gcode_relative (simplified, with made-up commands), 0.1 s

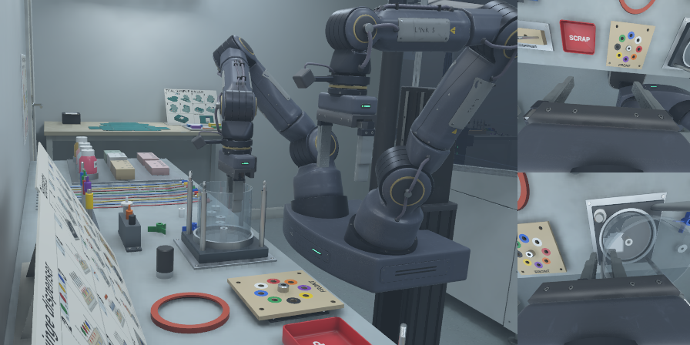R 375 15 132, 0 0 -100, 1 -100 0, 24. L 307 343 281, 0 0 -100, 1 -100 0, 110. Base. Camera 764 1071 432, -38 -90 -19, -92 38 5

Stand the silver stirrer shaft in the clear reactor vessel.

T1 G91 G1 X0.2 Y0.1 Z10.6 A0.0 B0.0 C0.0 S24.6
